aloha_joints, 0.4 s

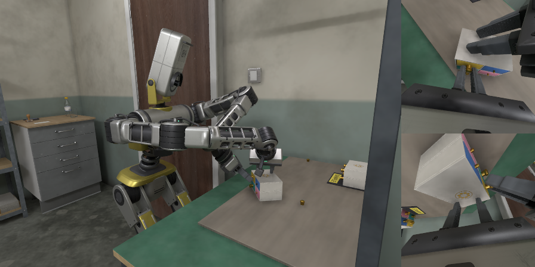R joints 92 2 -99 56 136 -67 108, 478 127 95, -27 60 -75, -91 -41 0, 36. L joints 110 6 -120 112 73 -94 147, 427 89 63, 52 48 -71, 67 -74 -1, 13. Torso joints 298. Base. Camera 844 -687 434, -63 75 -21, 77 64 -3
[1.915, 0.102, -2.100, 1.952, 1.278, -1.645, 2.561, 0.12, 1.611, 0.042, -1.732, 0.981, 2.371, -1.163, 1.891, 0.33, 0.298, 0.000, 0.000, 0.000]

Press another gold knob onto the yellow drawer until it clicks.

[1.916, 0.117, -2.106, 1.945, 1.269, -1.636, 2.543, 0.00, 1.596, 0.028, -1.747, 0.967, 2.358, -1.163, 1.886, 0.33, 0.298, 0.000, 0.000, 0.000]
